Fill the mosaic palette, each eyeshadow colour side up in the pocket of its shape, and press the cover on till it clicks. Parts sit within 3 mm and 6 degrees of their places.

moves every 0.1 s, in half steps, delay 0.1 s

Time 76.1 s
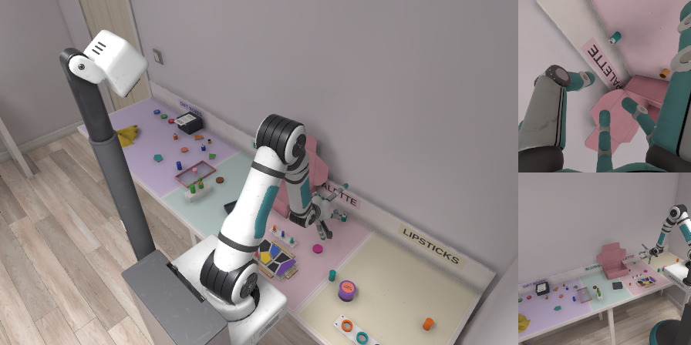C541 R554756494548557567420496560054t500465647i611463630m520528646r480529646l387463629e504624424

B497543500
B497546500
B497549500
B496552500
B496554500
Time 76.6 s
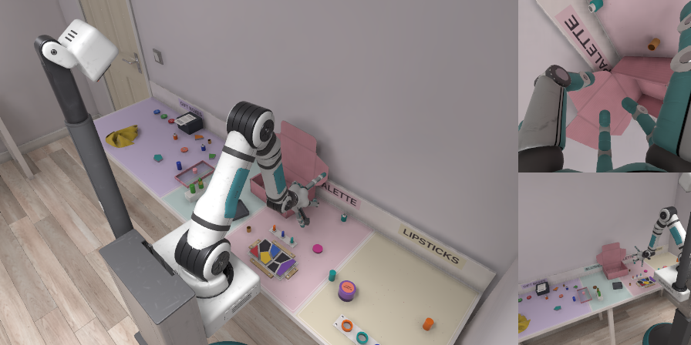C541 R537756510548557567420496560054t500465647i611463630m520528646r480529646l387463629e489624438

B496556500
B496558500
B496560500
B496561500
B495562500
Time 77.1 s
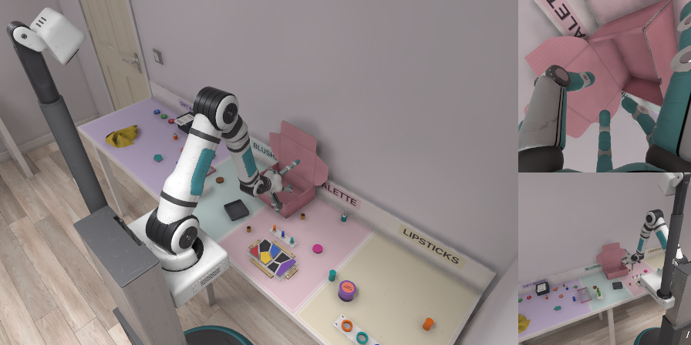C541 R510756534548557567420496560054t500465647i611463630m520528646r480529646l387463629e460624464

B495564500
B496565500
B496565500
B495565500
B495565500
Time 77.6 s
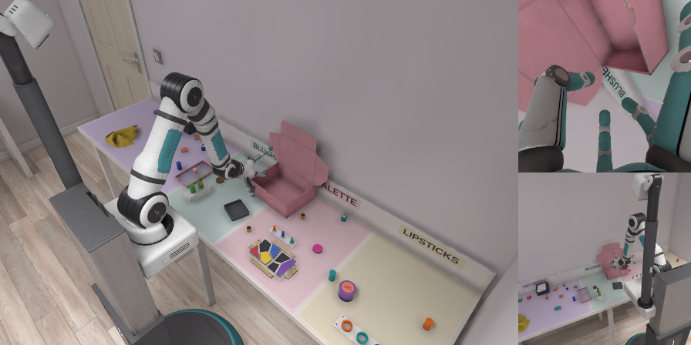C541 R483756558548557567420496560054t500465647i611463630m520528646r480529646l387463629e433624488

B496564500
B496564500
B495563500
B495562499
B496561500
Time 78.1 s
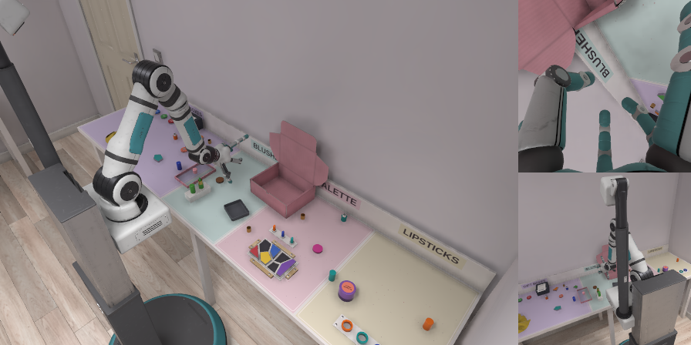C541 R457756581548557566421497561054t500465647i611463630m520528646r480529646l387463629e406624511

B496560500
B496558500
B496555500
B496553500
B496551500
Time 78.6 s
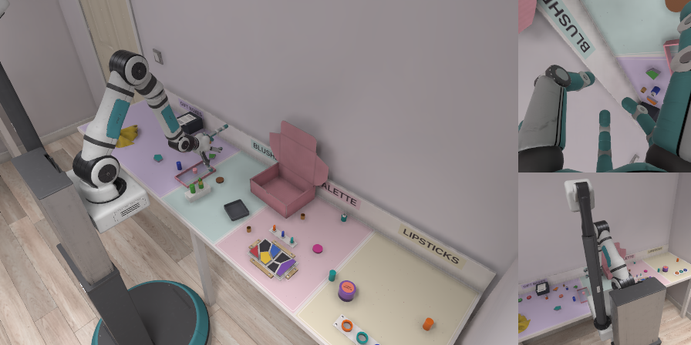C541 R433756602548557567421497561054t500465647i611463630m520528646r480529646l387463629e383624532

B497548500
B497545500
B497542500
B497539500
B498536500
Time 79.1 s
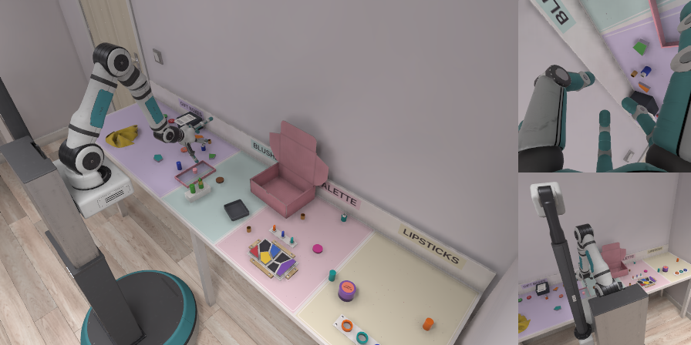C541 R415756619548557567421497561054t500465647i611463630m520528646r480529646l387463629e364624549

B498532500
B498528500
B498525500
B499521500
B499517500
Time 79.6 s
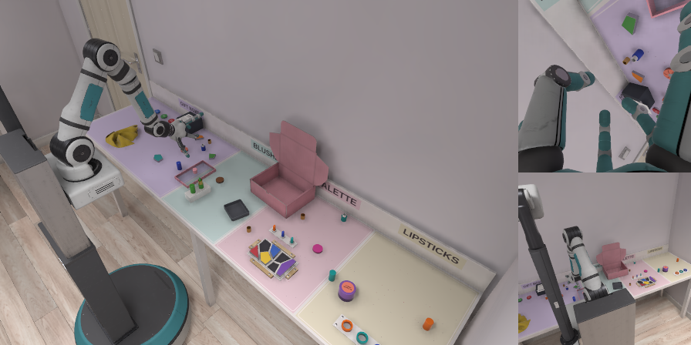C541 R403756629548557567421497561054t500465647i611463630m520528646r480529646l387463629e353624559

B499513500
B499509500
B500505500
hold
hold
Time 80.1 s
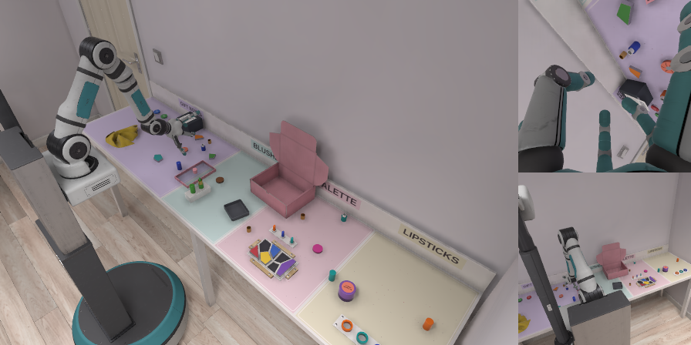C541 R400756632548557567421496561054t500465647i611463630m520528646r480529646l387463629e350624562

hold
hold
hold
R511510502497502503500
R527522506495506509500
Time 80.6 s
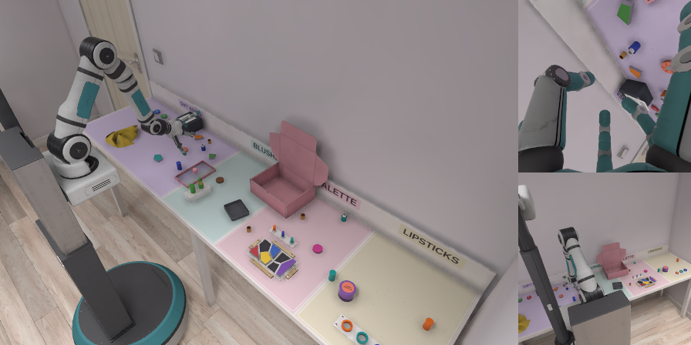C541 R401757632548558566421496561054t500465647i611463630m520528646r480529646l387463629e350625563

R539532511487512520500
R543538515479518532500
R545540516472522542500
R545540516468524547500
R543542515465526547500
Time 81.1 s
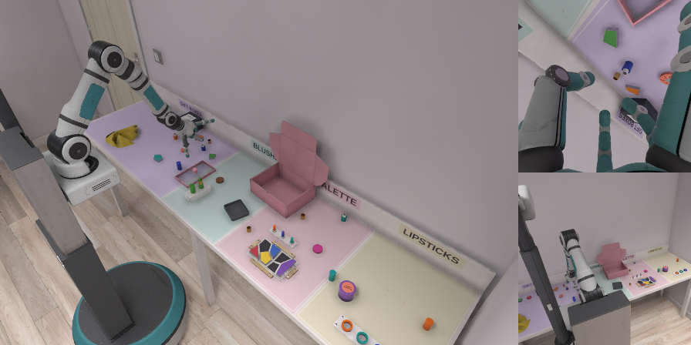C541 R411767636537580547433488574054t500465647i611463630m520528646r480529646l387463629e355629565

R539546514464528546500
R535548512464526540500
R532548510465526536500
R527552509469524531500
R523560507476518524500
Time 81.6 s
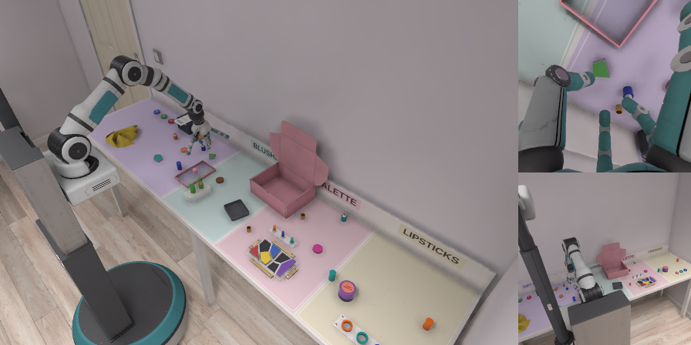C541 R421781640509599510459494591054t500465647i611463630m520528646r480529646l387463629e366647575

R514556505485510513500
R506540500495504506500
R501520499
hold
hold
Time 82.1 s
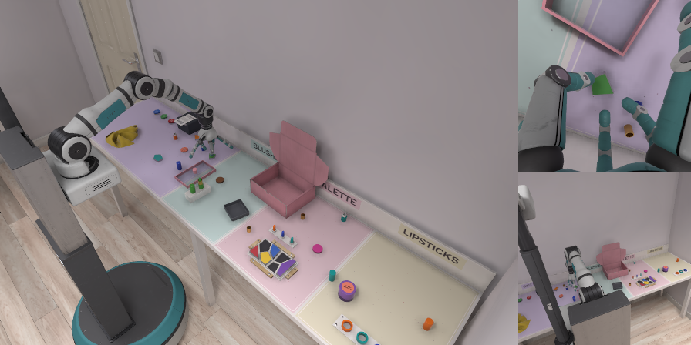C541 R423793641500600500466500594054t500465647i611463630m520528646r480529646l387463629e372665580

R500502497501494499500
R501506496500488500500
R500520494500492500500
R501534496500496500500
R500534497
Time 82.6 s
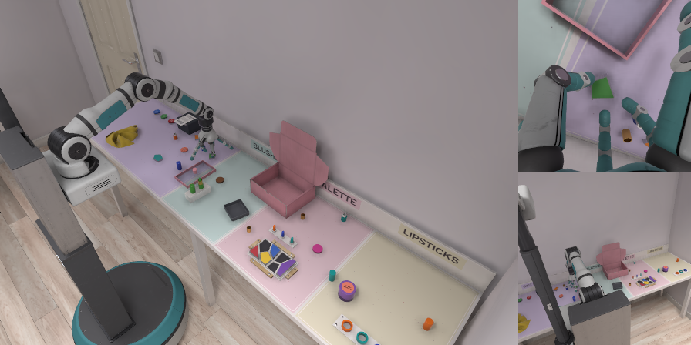C541 R423798640500600500460500592054t500465647i611463630m520528646r480529646l387463629e373669581

R500524497
R500512497501500499500
hold
hold
Rt500502500i501500500m499499500r500499500
Rt500505500m497496500r502497500
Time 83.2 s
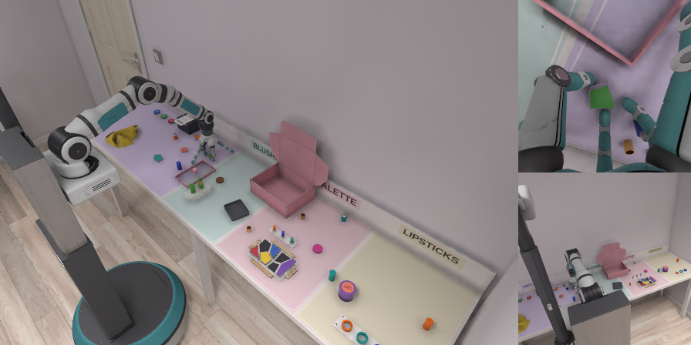C541 R423802640500600500460500591054t500465647i612463629m520528646r480529646l387463629e373672582

Ri501500500
Rt500505500m497496500r502497500
Rt500505500m497496500r502497500
Rt500505500m497496500r502497500
Rt500505500m497496500r502497500
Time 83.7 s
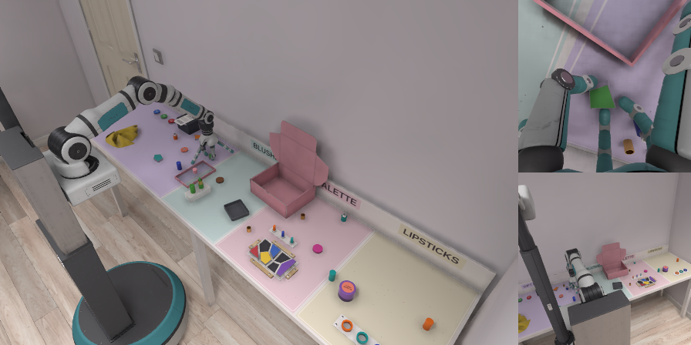C541 R423802640500600500460500591043t500472647i612463630m517524647r482525646l387463629e373672582

Rt500505500m497496500r502497500
Rt500501500m497496500r500501500
Rt500499500m497496500
Rm497495500
Rt500506498m499498498r502496499l501500501
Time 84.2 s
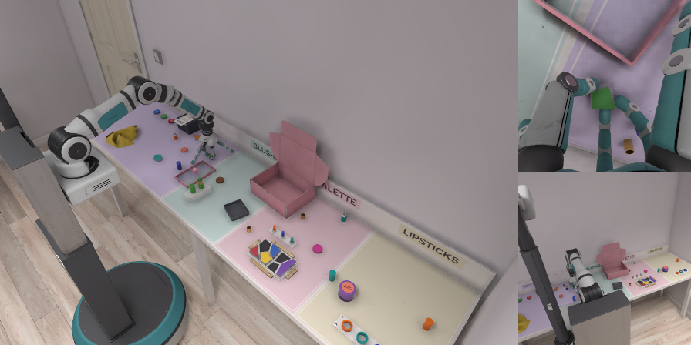C541 R423802640500600500460500591036t500475647i612464630m513518647r483524646l387463629e373671582

Rt500510496i497501503m497496497r504494498l505502505
Rt500509497i494502506l506502505
R500494497t500507497i492503507m497496498r505493497l506502505
R500480497i493502506r505492497l506502505
R501460493501502499500i494502505l506502505
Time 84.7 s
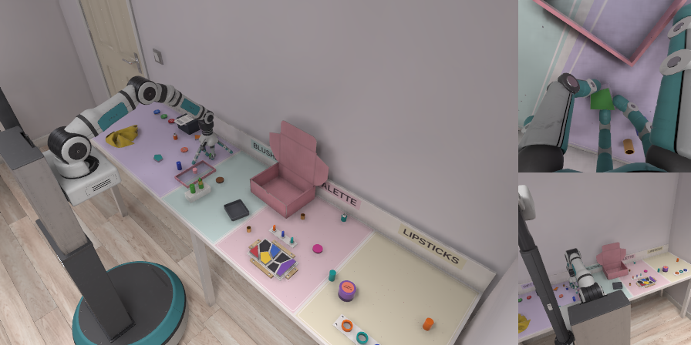C541 R423801640500600500460500591032t500478646i606466635m512516646r483524647l393465634e373670581

R505436477507510495500m497497498l506502505
R511422461515520489500i497501502l506502504
R516426447525532482500
R515440438531542477500
R515452436534548477500t500507497i497501502m496498498r506492496l503501502
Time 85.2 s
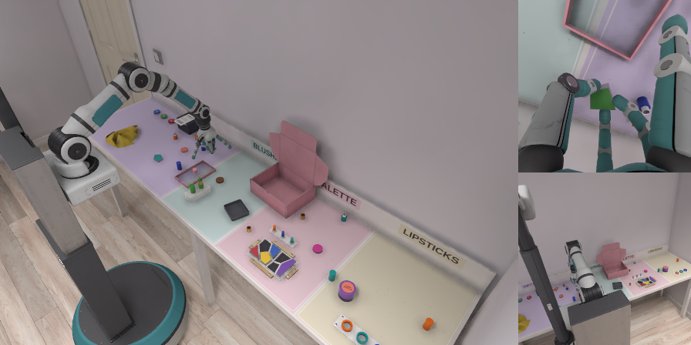C541 R426785633510599511474492596032t500478646i600467640m512516646r483524647l401468641e370651574

R515462436537550480500t500508496m495497498r507491496l504501502
R517470434539548481500t500509495i497501502m495497497r507490495
R517474434540548482500t500510495m494496497r508490495
R516476431543548485500l503501502
R519478428545546484500t500509496l504501502
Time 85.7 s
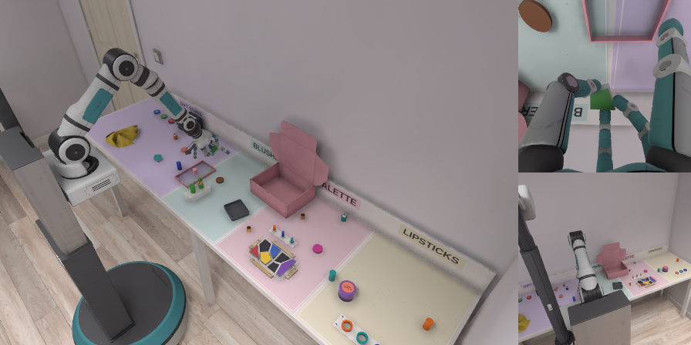C541 R432774615542584535518455587031t500478646i597468642m511516646r483524647l406469643e367633558

R518482430546544485500
R518484430547544486500
R520486424546546494500
R523484418545548501500m494497497r508489494l501501500
R525484412543550509500
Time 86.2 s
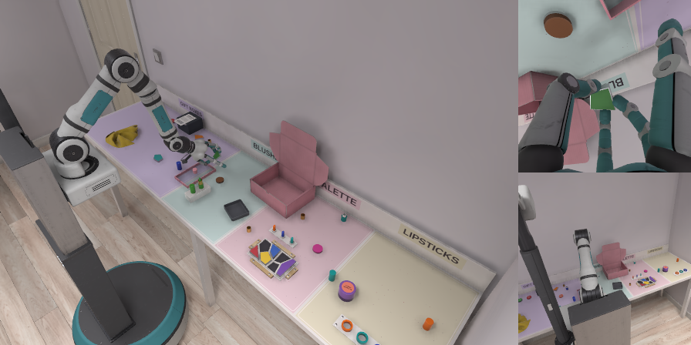C541 R438769595566561543543422546031t500478646i597469642m511516646r483524647l410470645e373633551

R527484408538548515500
R527484408529542513500
R523484415519534509500
R517488437510522504500
R511492458504512501500
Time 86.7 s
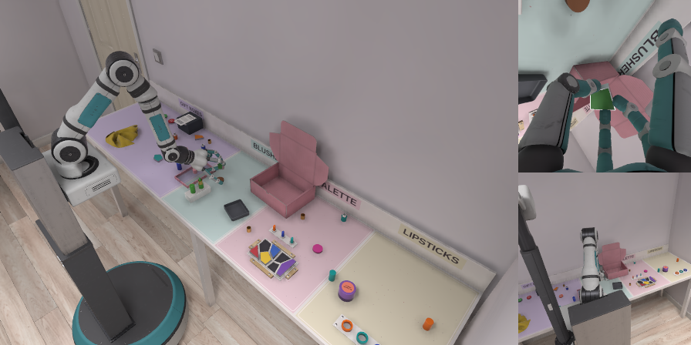C541 R444765572575558533560420504031t500478646i597469642m511516646r484524646l411471645e375631542

R506496478
R501496493500502500500m494498498
hold
hold
hold
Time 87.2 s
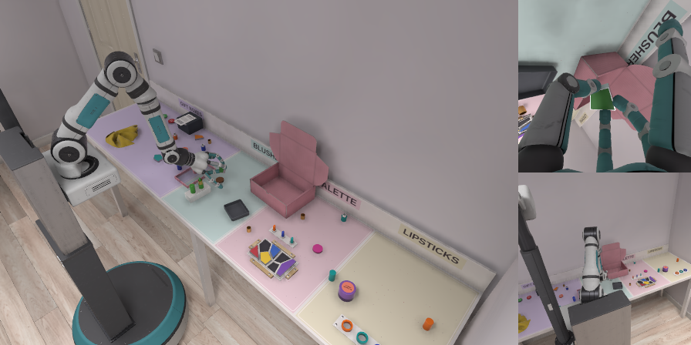C541 R446764567576558530560420499031t500478646i597469642m511516646r483524646l411471645e375630539

hold
B500497500
B500488500
B500474501
Rm494499498r509490494 B500461501
B500451501
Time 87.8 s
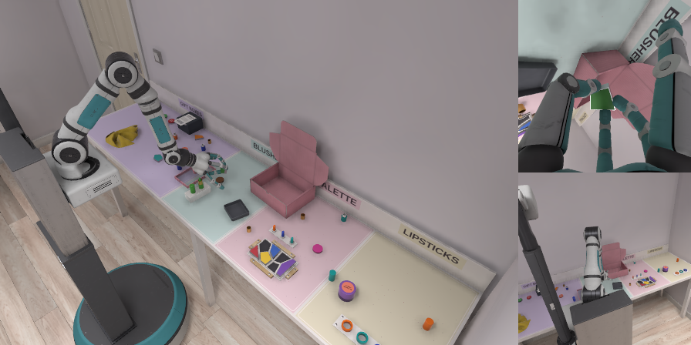C541 R449764564576557530560420499031t500478646i597468642m511516646r483524646l411471645e379630535

B500444501
B501441502
B501442502
B500446501
B500454501
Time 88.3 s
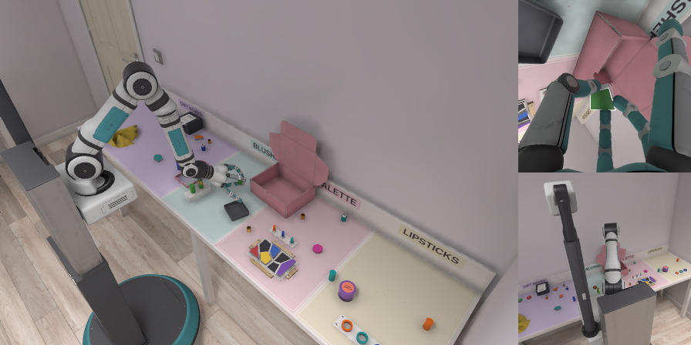C541 R473765540576558530561420500032t500478646i597468642m511516646r484524646l411471645e404630510

B500465501
R496498502 B500478500
B500491500
Rm493499498r510489494
hold
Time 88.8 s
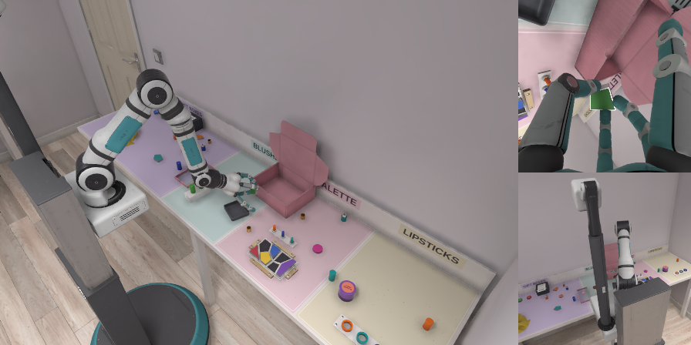C541 R483765530576558531561420500032t500478646i597469642m511516646r484525646l411471645e412630502

hold
hold
hold
hold
hold
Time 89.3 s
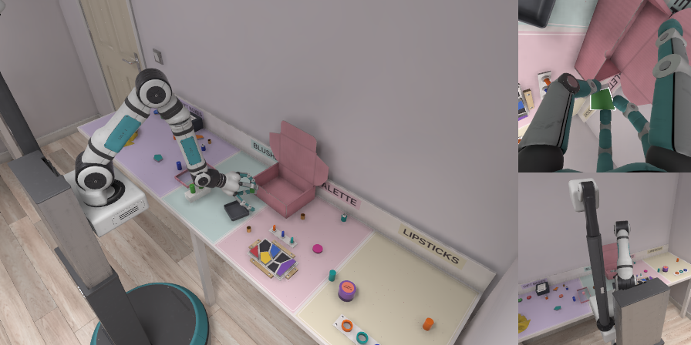C541 R482765531576558530560420500032t500478646i597468642m511517646r484525646l411471645e412630502

hold
R504500481500504500500
R511502459503512500500
R519502436511522502500
R525504417519532506500
